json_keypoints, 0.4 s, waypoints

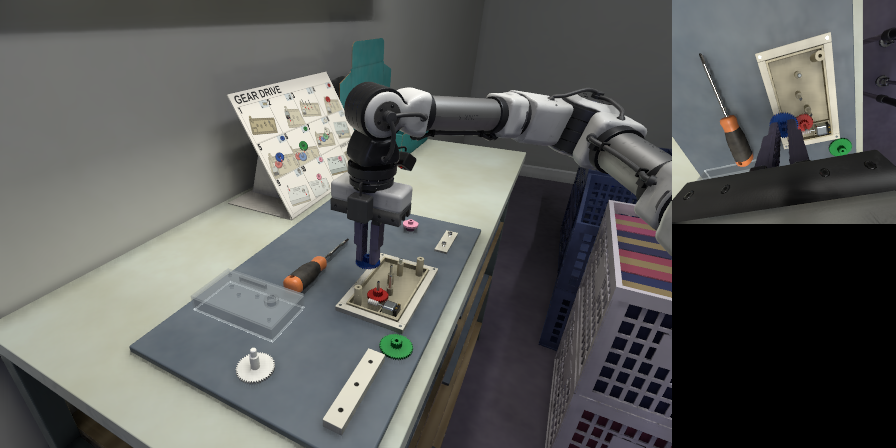R 661 -43 80, 1 0 -100, -100 -2 -1, 12. Camera 422 442 418, 46 -75 -47, -85 -52 0
{"arm": {"points": [659.4, -42.7, 200.2, 676.6, -42.9, 80.4, 644.8, -43.7, 80.0]}}

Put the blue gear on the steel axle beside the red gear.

{"arm": {"points": [621.2, -45.0, 202.7, 632.4, -45.4, 82.8, 612.4, -45.4, 82.6]}}
